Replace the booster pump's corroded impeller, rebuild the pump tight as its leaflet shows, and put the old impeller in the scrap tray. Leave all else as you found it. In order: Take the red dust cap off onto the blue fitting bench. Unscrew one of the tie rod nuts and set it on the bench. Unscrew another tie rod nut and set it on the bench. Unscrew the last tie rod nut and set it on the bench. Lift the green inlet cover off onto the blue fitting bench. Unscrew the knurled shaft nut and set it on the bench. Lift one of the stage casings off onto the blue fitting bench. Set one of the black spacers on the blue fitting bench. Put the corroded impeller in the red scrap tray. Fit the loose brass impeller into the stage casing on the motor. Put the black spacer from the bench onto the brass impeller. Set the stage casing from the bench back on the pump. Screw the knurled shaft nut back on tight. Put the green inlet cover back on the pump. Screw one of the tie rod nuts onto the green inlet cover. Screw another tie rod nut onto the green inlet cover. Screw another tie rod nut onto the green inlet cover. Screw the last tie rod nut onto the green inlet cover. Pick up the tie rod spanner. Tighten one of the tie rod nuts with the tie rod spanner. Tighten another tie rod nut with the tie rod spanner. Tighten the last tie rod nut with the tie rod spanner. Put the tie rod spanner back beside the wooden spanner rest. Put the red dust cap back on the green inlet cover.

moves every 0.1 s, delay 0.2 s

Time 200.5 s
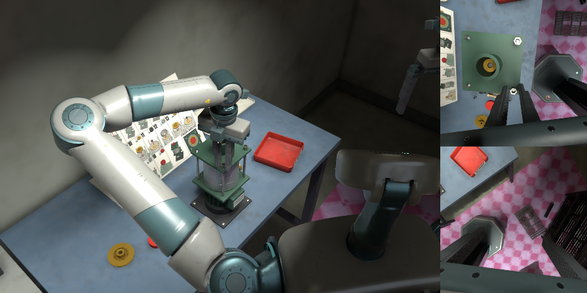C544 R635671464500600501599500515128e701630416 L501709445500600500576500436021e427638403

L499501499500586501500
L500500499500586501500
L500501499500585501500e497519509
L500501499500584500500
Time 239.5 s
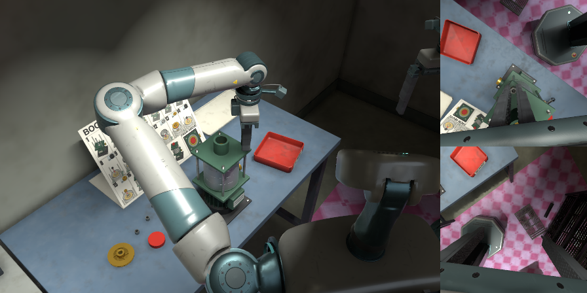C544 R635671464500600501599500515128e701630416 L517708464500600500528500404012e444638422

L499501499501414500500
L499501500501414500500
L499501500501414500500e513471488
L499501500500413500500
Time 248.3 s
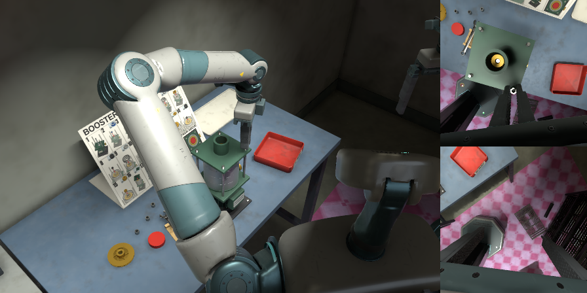C544 R635671464500600501599500515128e701630416 L517706464500600500525500597012e454615411

L494487504500503500500
L486476512500506500500
L470475527500508500500
L456483540500510500500
L444494549500511500500
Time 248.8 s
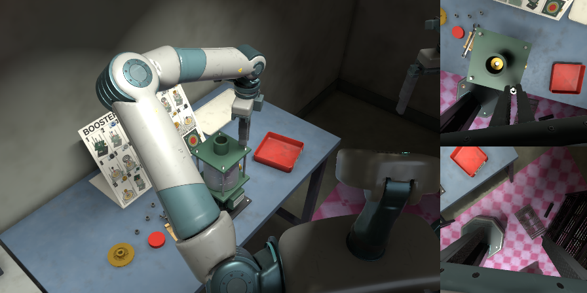C544 R635671464500600501599500515128e701630416 L514701467500600500530500596012e453616411

L438502552501511501500
L434511548501511501500
L433521540501511501500
L434535527501511501500
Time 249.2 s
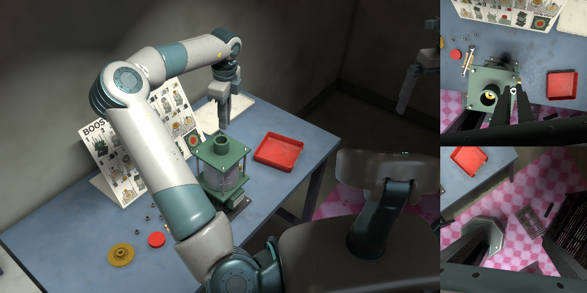C544 R635671464500600501599500515128e701630416 L497700482501600500540500592012e447624414

L437548512501511501500
L443559497501511501500e459543491
L449565485501512501500
L454568478501512500500
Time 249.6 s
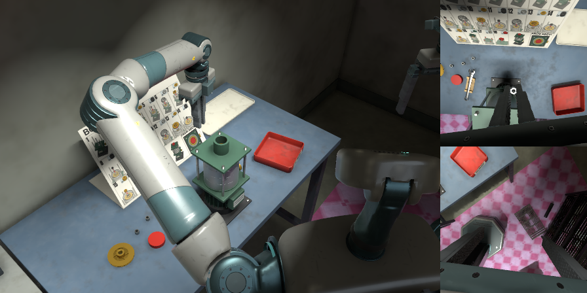C544 R635671464500600501599500515128e701630416 L476714488500600500552500586012e438634414

L457569475501512500500
L458569473500511500500e460548478
L458569473500511500500e463549478
L458570473500511500500
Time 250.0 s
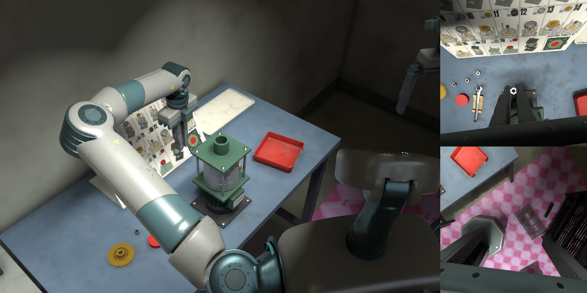C544 R635671464500600501599500515128e701630416 L462735481500600500562500579012e425648408

L459570473500511500500
L464570475500511500500e475544479
L469570479500511501500e480544483
L478564485501510501500
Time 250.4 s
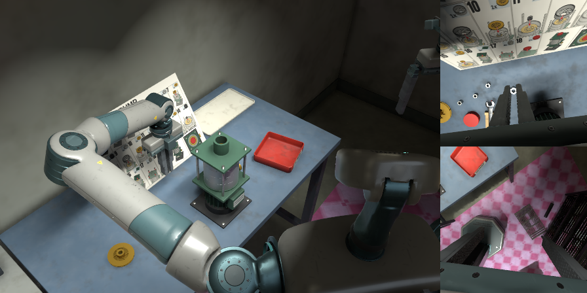C544 R635671464500600501599500515128e701630416 L452753474500600500570500572012e415662401

L487554491501508500500
L495536495
hold
hold
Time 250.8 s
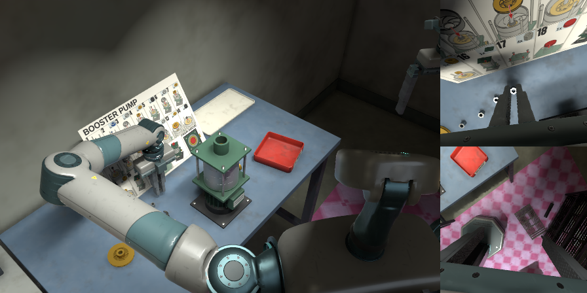C544 R635671464500600501599500515128e701630416 L446771471500600500576500565012e412672399

hold
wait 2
L500502499500500500512
hold
hold
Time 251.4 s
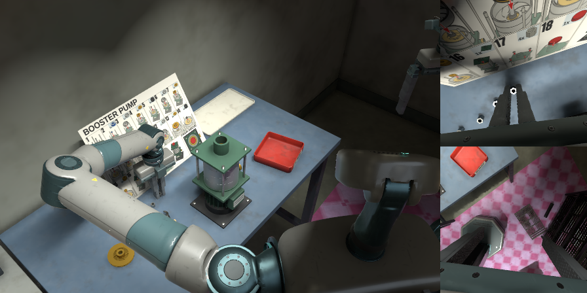C544 R635671464500600501599500515128e701630416 L446772471500600501576499565012e412673399

L500500500
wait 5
L500500500
hold
hold
hold
L501487499500504500500
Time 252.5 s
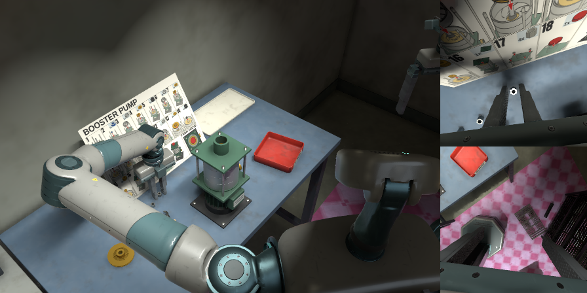C544 R635671464500600501599500515128e701630416 L446772471500600501576499565024e412673399

L502472500500508501500
L508451501500516501500
L515435503500522501507
L523425505500526500500e508467503
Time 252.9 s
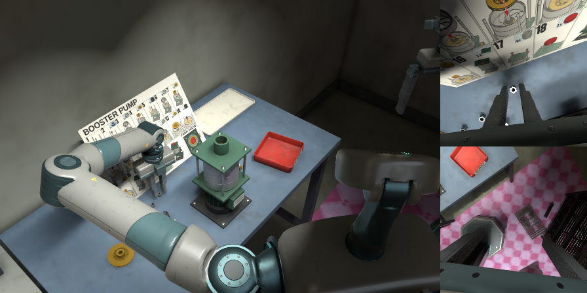C544 R635671464500600501599500515128e701630416 L447764471500600501582500557024e412671398

L527420506500528500509e511463505
L530419507499529500500e514462508
L531418507499529500507e517463511
L532418507499529500500e519463512
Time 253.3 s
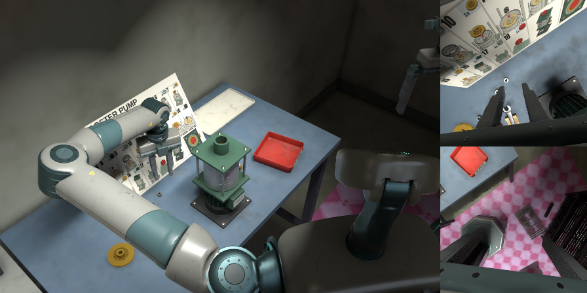C544 R635671464500600501599500515128e701630416 L455740474500600501595500531045e414661399

L532418507500529500507e521463512
L533418506500529500500e523463513
L534419505500529500507e526463514
L538421501499529500500
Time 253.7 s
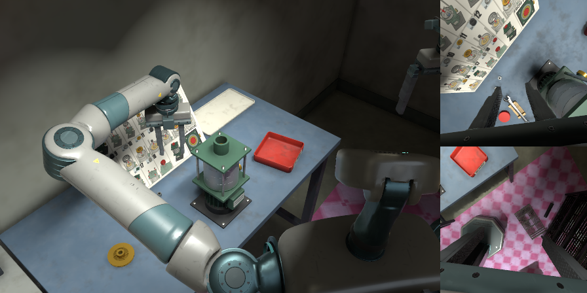C544 R635671464500600501599500515128e701630416 L464715476500600501600500502059e420650402

L544426496500529500505
L554439485500529500500
L562455474500529500500
L567477464500530501500e520478508
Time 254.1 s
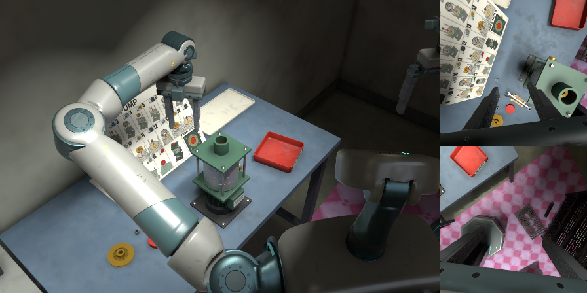C544 R635671464500600501599500515128e701630416 L478694475500600501596500472064e428639406

L565496460500529501500e516485508
L551515466499527500500e510496509
L534527476499524500500
L517526487499517499500
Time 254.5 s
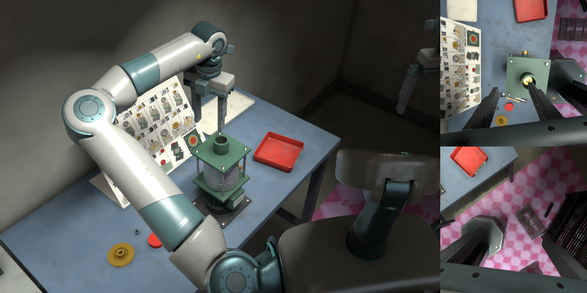C544 R635671464500600501599500515128e701630416 L495690466499600501585502447064e433634408

L507518494
hold
hold
hold
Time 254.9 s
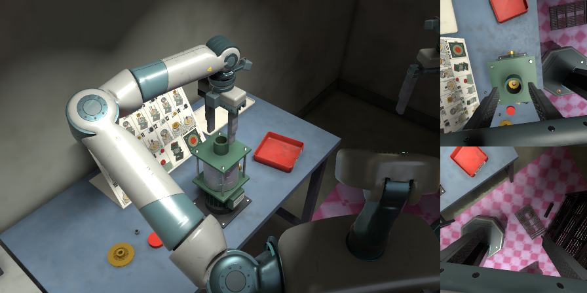C544 R635671464500600501599500515128e701630416 L499697463500600501576501435064e433636410

hold
L500501499
hold
L500501498
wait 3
L499510499
L499520500
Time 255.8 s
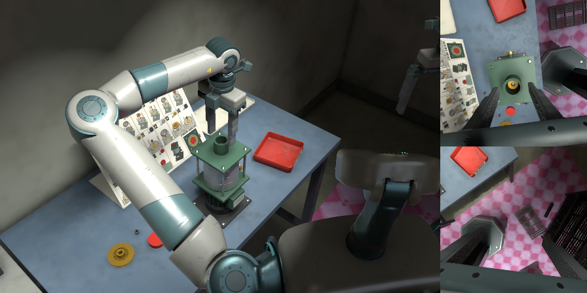C544 R635671464500600501599500515128e701630416 L499697463500600500576500435064e433637410

L499528500
L499530500
L499526499
L499520499
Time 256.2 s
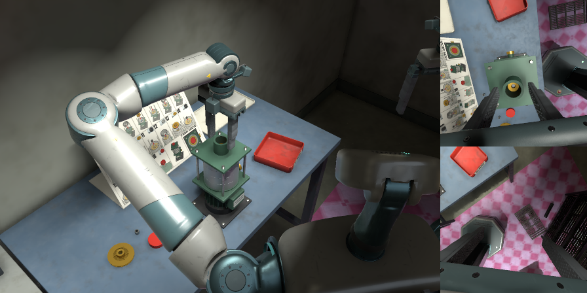C544 R635671464500600501599500515128e701630416 L499703463500600500576500435064e432640411

L500513499
L500509499
hold
hold
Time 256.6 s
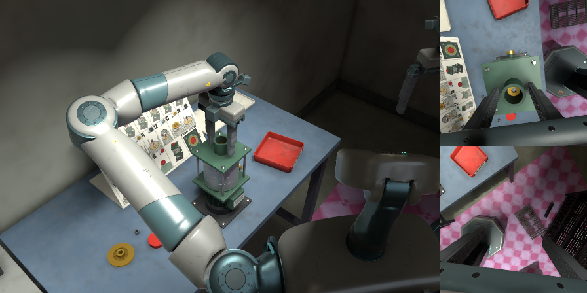C544 R635671464500600501599500515128e701630416 L499709463500600500576500435064e431642412

hold
L500500499500500500460
L500500499500500500460
L500500499500500500460
L500500499500500500490
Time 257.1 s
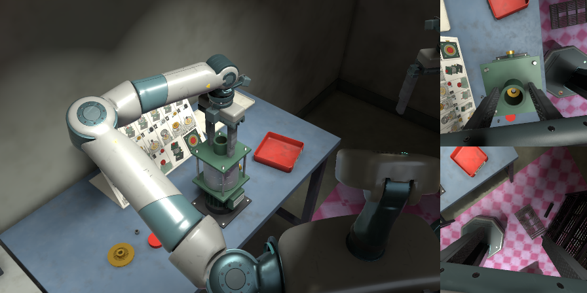C544 R635671464500600501599500515128e701630416 L499709463500600500576500435046e431643412

L500500499500500500490
L500500499500500500490
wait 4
L500490499
L499479498
L495465495e501483490
L490457489e497480482
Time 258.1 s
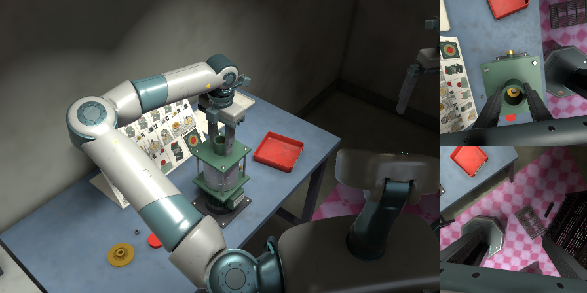C544 R635671464500600500599500515128e701630416 L499707463500600500576500435046e431642412

L476461477
L462472465
L452484457
L447493453
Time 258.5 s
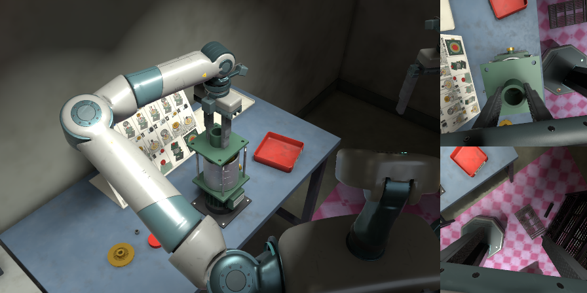C544 R635671464500600501599500515128e701630416 L494697458500600500576500435046e428638405

L446496452e459519444
L446498452e461521442
L445499453e464525442
L444502454e466530441
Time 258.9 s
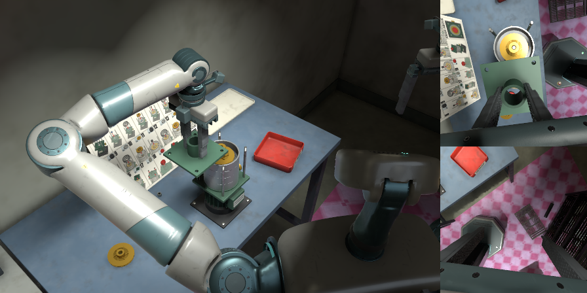C544 R635671464500600500599500515128e701630416 L477696444500600500576500435046e415644388

L442508458e469535442
L441514464e472539444
L440523472e476541448
L441530481e481541455
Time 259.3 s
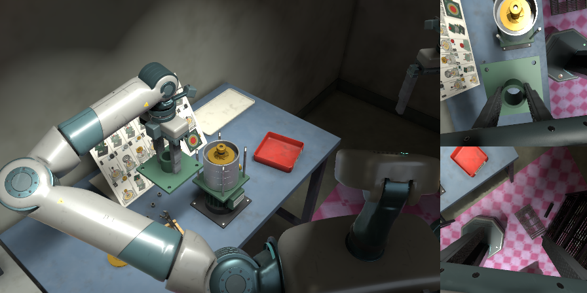C544 R635671464500600501599500515128e701630416 L460698432500600501576500435046e405654371

L443538490e485540462
L446543498500500501500e489535469
L448547504e492531475
L450549508e494527479
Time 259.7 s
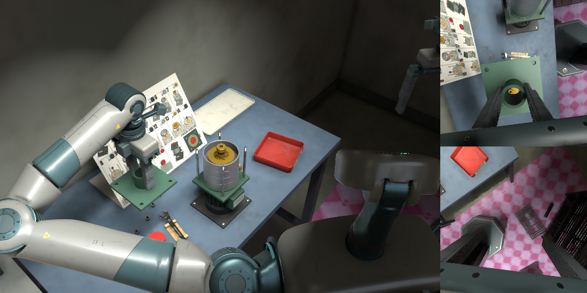C544 R635671464500600501599500515128e701630416 L443709427501600500576500435046e400666358

L451550510e496523484
L452550512e497519487
L452550512e498516490
L452550512e499512494
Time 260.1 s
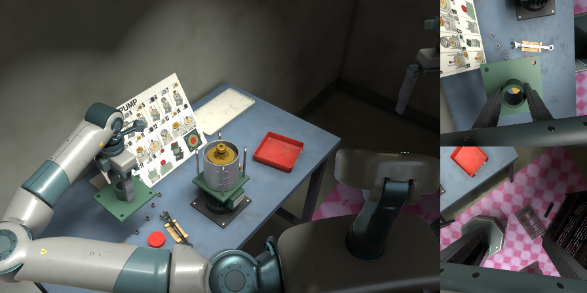C544 R635671464500600501599500515128e701630416 L428725430500600500576500435046e398674352

L451550511
L451550511
L451549512
L452550512
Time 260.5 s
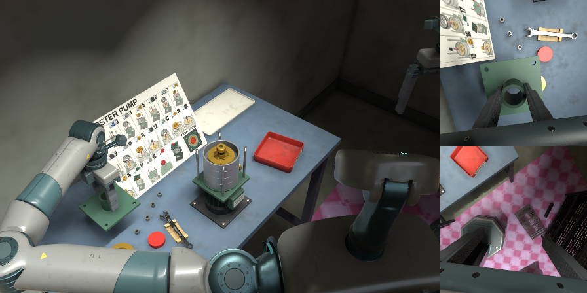C544 R635671464500600501599500515128e701630416 L413740434501600500576500435046e398678350

L457553511
L463555509
L474552506
L485546504
